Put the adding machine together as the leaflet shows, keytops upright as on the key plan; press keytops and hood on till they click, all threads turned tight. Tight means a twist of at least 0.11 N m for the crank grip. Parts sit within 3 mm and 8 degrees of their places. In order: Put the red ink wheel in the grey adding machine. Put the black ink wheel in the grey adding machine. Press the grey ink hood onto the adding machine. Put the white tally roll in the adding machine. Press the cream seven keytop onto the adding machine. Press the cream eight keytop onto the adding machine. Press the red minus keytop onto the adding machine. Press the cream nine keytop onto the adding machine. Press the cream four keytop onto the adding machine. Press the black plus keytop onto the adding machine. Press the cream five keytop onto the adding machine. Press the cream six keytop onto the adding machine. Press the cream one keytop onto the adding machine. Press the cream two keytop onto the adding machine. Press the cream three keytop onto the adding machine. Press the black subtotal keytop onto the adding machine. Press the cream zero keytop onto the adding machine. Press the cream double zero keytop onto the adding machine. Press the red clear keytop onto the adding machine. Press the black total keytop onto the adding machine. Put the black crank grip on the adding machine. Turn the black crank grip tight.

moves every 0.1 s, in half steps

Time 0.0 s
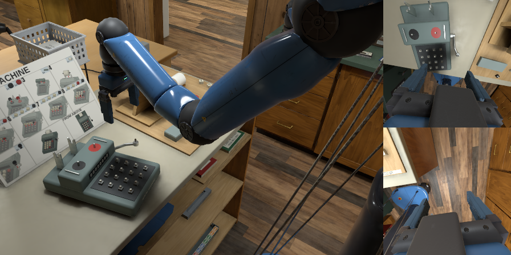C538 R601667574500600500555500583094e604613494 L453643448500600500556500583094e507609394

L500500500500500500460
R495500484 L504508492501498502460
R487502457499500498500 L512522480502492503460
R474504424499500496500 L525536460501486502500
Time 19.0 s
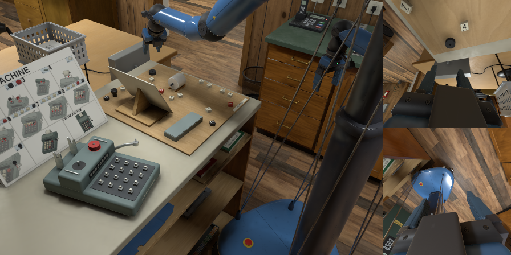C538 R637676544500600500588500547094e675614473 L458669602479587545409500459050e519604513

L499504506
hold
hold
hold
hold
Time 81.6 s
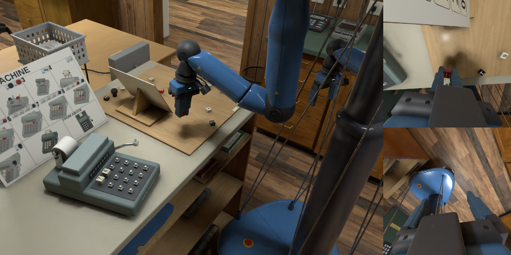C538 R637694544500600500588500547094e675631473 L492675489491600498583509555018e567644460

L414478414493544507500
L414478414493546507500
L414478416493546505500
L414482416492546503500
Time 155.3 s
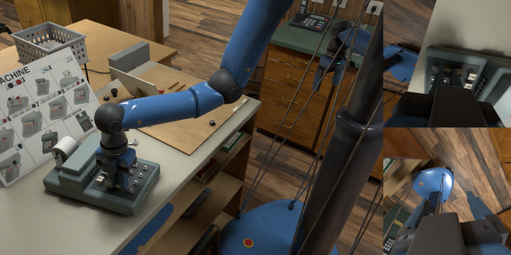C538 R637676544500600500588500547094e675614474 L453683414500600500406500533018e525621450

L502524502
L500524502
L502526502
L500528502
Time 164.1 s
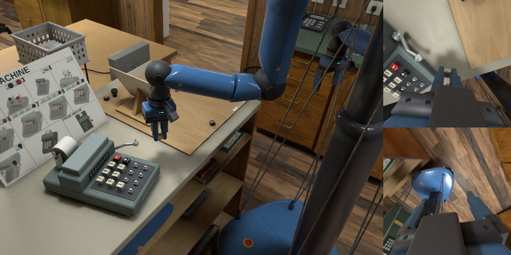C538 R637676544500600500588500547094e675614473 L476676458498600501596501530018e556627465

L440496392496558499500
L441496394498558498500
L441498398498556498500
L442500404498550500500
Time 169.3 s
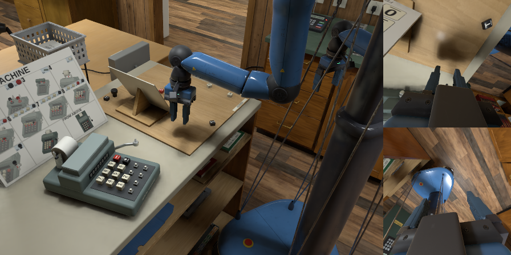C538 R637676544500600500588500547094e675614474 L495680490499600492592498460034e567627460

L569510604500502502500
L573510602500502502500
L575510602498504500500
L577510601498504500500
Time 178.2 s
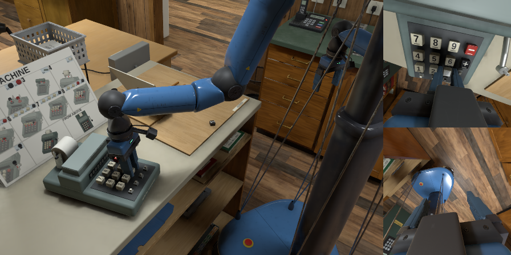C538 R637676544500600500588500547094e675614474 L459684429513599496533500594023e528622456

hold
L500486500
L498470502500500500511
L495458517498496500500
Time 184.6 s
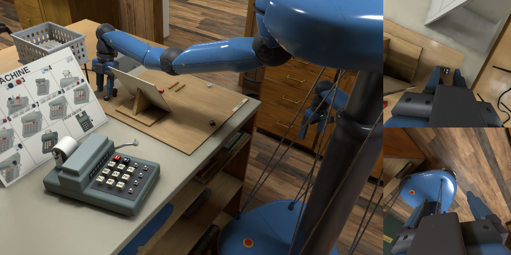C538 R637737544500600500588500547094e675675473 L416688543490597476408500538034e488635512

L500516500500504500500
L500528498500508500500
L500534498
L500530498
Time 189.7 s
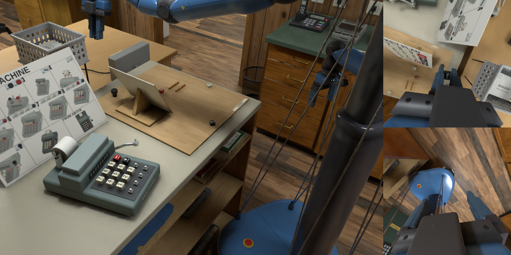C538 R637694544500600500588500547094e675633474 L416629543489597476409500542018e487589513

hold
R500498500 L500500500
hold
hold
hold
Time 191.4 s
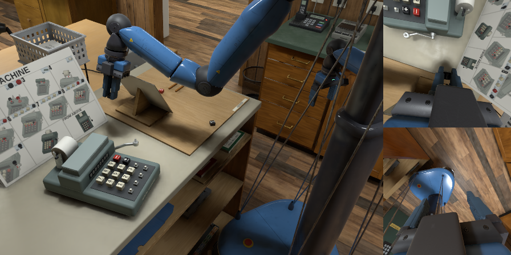C538 R637694544500600500588500547094e675631473 L436659486481596478408491539018e517635477

L553532384499496494500
L554532384497496492500
L555532386497496492500
L553532386497496494500
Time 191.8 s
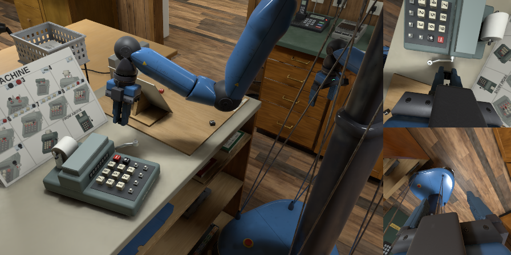C538 R637694544500600500588500547094e675631473 L449666461486596477407495537018e530641467

L549534389497494494500
L546536395499494492500
L538534419
L526532445498498498500
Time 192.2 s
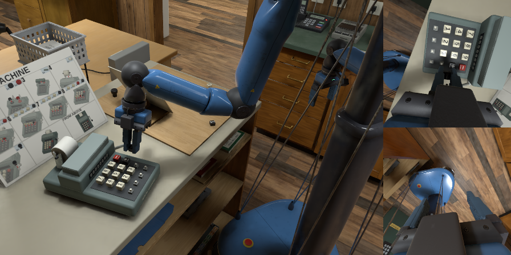C538 R637694544500600500588500547094e675631473 L459674439491597477406499533018e540643463

L512528472
L503520491
L500514500
L500508502
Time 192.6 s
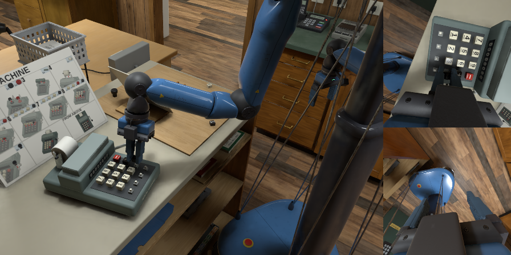C538 R637694544500600500588500547094e675631473 L461679435491597476406500533018e542644463

L500504500
hold
hold
hold
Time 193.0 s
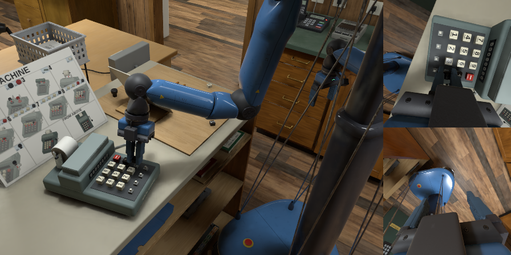C538 R637694544500600500588500547094e675631473 L461679435491597476406500533018e542644463

L500506500
L500514500
L500520500
L500522500
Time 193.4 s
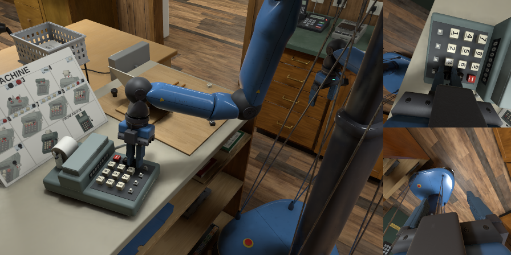C538 R637694544500600500588500547094e675631473 L461683435491597476406500533018e543644463

L500522500
L500524500
L500526500
L500526500
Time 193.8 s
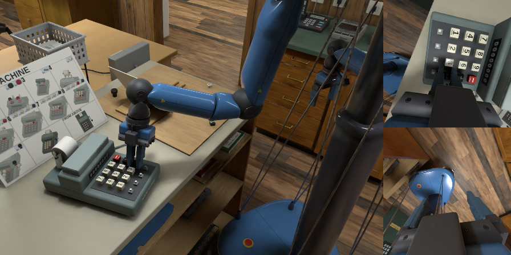C538 R638694544500600500588500547094e675631473 L461683435490596475406499533018e543644463

L500516500
L500506500
L500500500
L500496500
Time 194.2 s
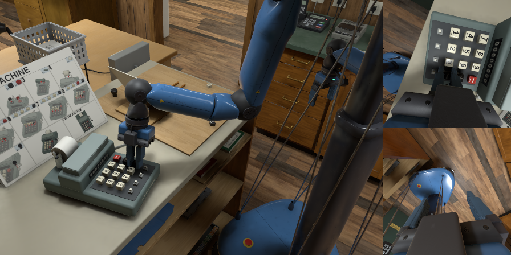C538 R637694544500600500588500547094e675632473 L461683435491597476406500533018e543644463

L500496500500500500500
hold
hold
L500498500500500500510
L500498500500500500505
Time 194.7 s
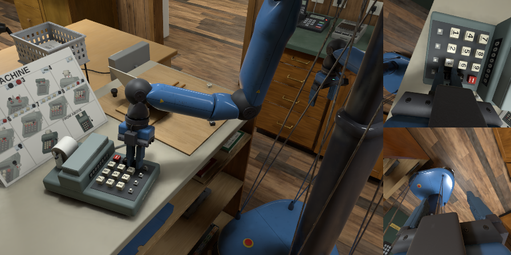C538 R637694544500600500588500547094e675631473 L461683435491597476406500533018e543644463

L500500500
hold
hold
hold
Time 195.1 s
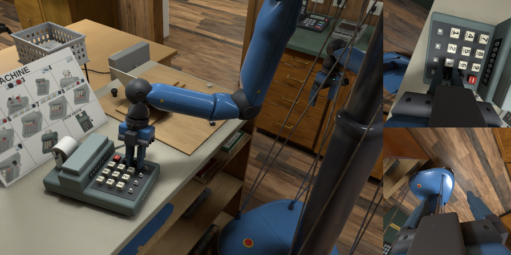C538 R637694544500600500588500547094e675631473 L461683435491597476406500533023e543644463

hold
hold
L500486500
L500470502500500500511
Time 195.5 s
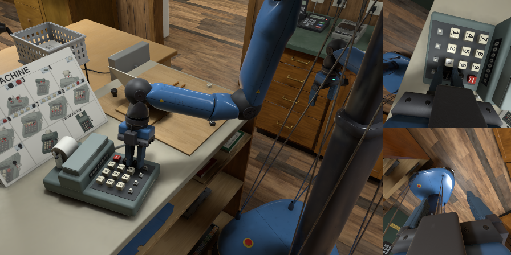C538 R637694544500600500588500547094e675631473 L461682435491597476406500533023e543644463

L498452514502502502500
L495442533505504503500
L492438564507506509500
L491438595512510514500
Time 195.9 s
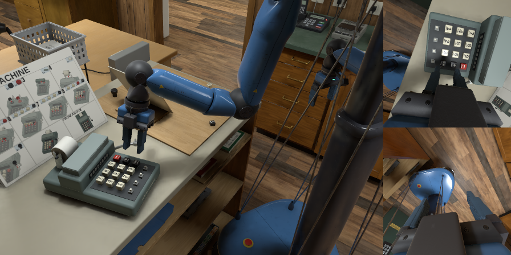C538 R637694544500600500588500547094e675631473 L459670443487597479407495535034e541643463

L491440611515514516500
L490442615515514518500
L490442615515514518500
L492442615513514518500
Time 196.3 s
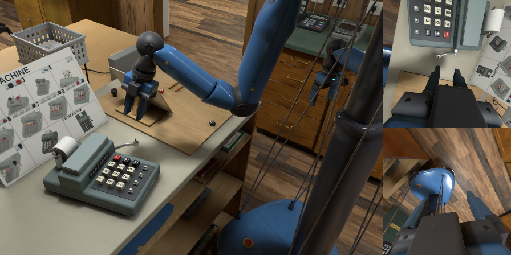C538 R637694544500600500588500547094e675631473 L457657468472596491413479544034e541643467

L494442614513514518500
L494442616513514518500
L499448620513514516500
L504458625512516512500
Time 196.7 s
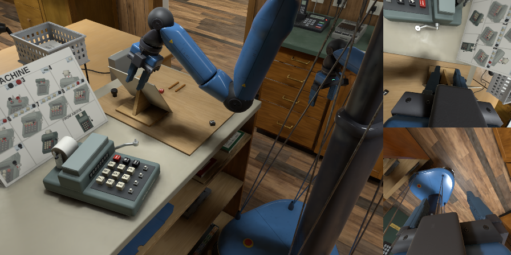C538 R637694544500600500588500547094e675631473 L456644494459591502421463550034e538642472

L512482628509516503500
L518508627507516493500
L522538614505516483500
L526564599502516473500
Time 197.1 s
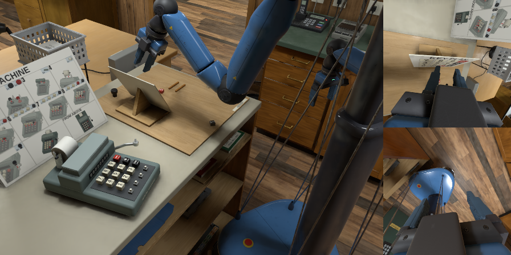C538 R637694544500600500588500547094e675631473 L460645520464592512426464557034e534641480

L527580581499514470500
L527586567497514468500
L525592557497514466500
L524596549497512468500
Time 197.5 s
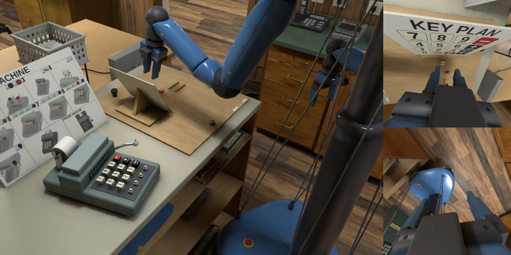C538 R637694544500600500588500547094e675631473 L465664536488599512426483565034e530639485

L521600541497512470500
L520598535498510472500
L514580524499506482500
L508558511501502492500
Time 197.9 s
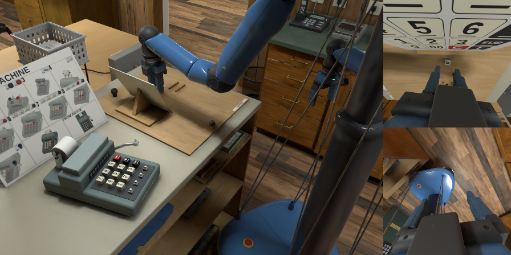C538 R637694544500600500588500547094e675631473 L469684544508599510429499571034e527636489

L505532503501502496500
L502514502
hold
hold
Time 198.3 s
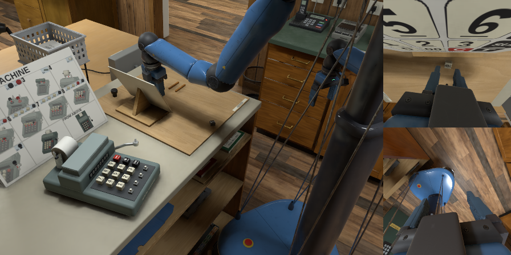C538 R637694544500600500588500547094e675631473 L470689545510599510430500571034e526636489

hold
L498514500498498500500
L498528500
L498530500
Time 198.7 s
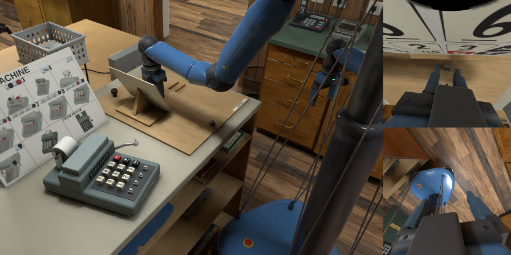C538 R637694544500600500588500547094e675631473 L469693545510599509429501571034e526636489

L500526498
L500516498
L500508500
hold
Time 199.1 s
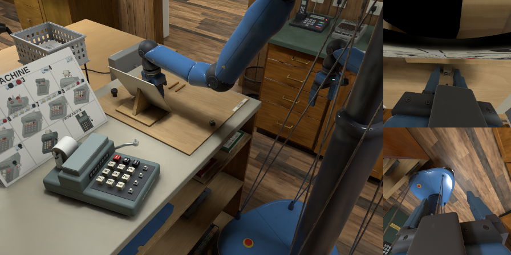C538 R637694544500600500588500547094e675631473 L469696545510599509429500571034e526636489

L500500500
L500500500500500500466
hold
hold
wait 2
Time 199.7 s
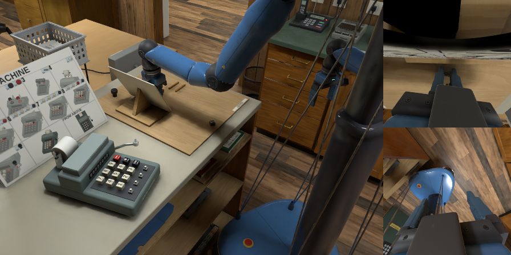C538 R637694544500600500588500547094e675631473 L469696545510599509429500571018e526636489

hold
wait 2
L500486500
L500470500
L500450498500502502500
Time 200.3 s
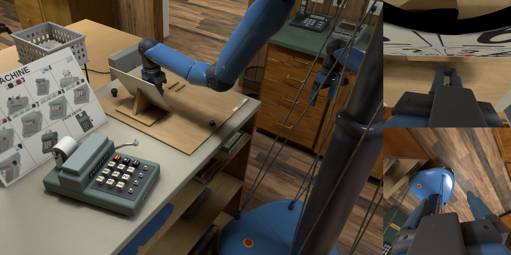C538 R637694544500600500588500547094e675631473 L469693545510599510429500571018e526636489

L501432496501506506500
L498412486504516514500
L494400477503526522500
L493404467502534528500
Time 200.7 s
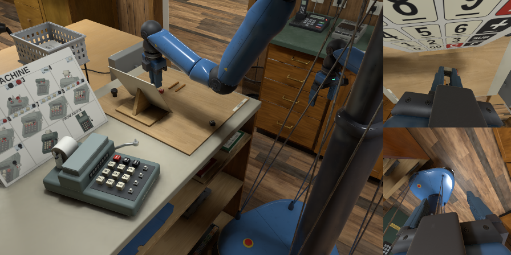C538 R637694544500600500588500547094e675631473 L468674542500599511438491578018e529637487

L490412461501540532500
L489422453497542535500
L488428447495546535500
L485434442492548536500
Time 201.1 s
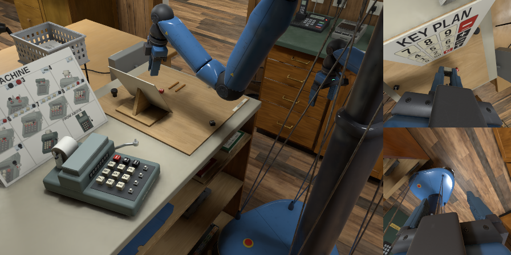C538 R637694544500600500588500547094e675631473 L466656532479597514471480593018e534640482

L483440434485550535500
L483446420481554531500
L482456410476554528500
L480470398472556525500
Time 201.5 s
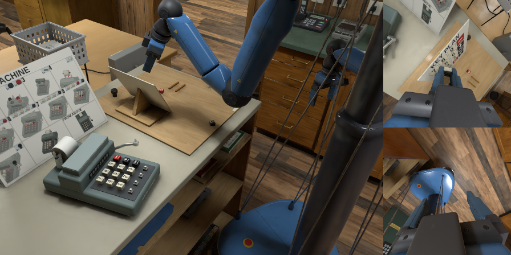C538 R637694544500600500588500547094e675631473 L463644515462591514514491599018e538642476

L479484390469556519500
L482498385467554511500
L483510383464552506500
L485522383465552499500
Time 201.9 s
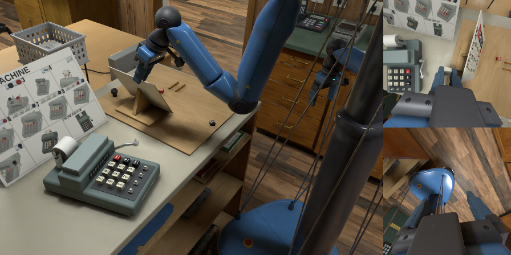C538 R637694544500600500588500547094e675631473 L459643490458590510553516583018e542643469

L488534384467550495500
L490540386468548493500
L492544388470546491500
L494548388472546488500
